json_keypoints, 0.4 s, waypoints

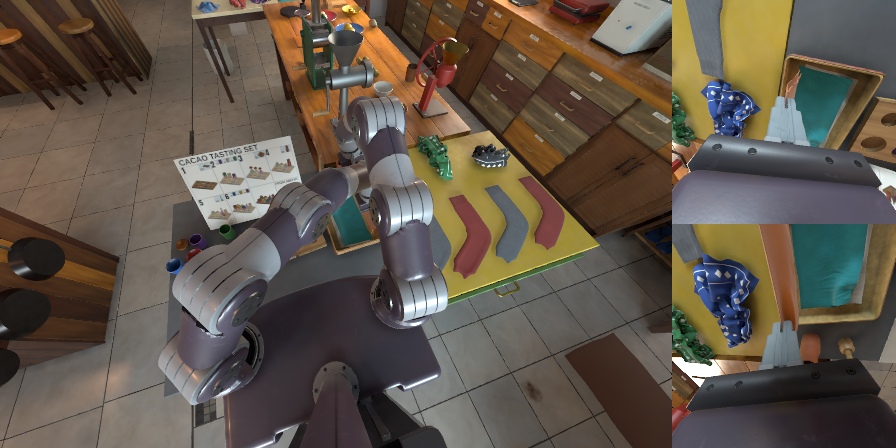R 554 -276 177, 1 -25 -97, 0 97 -25, 2. L 369 -276 176, 1 -25 -97, 1 97 -25, 2. Base. Camera 6 -22 845, 47 -14 -87, -30 -96 0
{"right": {"points": [553.0, -246.7, 293.0, 553.7, -286.9, 179.4, 553.7, -265.6, 174.0]}, "left": {"points": [368.1, -246.1, 291.8, 369.0, -265.3, 172.8, 368.7, -286.7, 178.3]}, "base": [0.0, 0.0, 0.000]}

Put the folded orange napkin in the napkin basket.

{"right": {"points": [551.9, -245.0, 257.1, 552.7, -287.8, 144.6, 552.8, -268.6, 139.0]}, "left": {"points": [367.6, -245.9, 256.3, 368.6, -267.7, 137.7, 368.3, -291.1, 144.5]}}
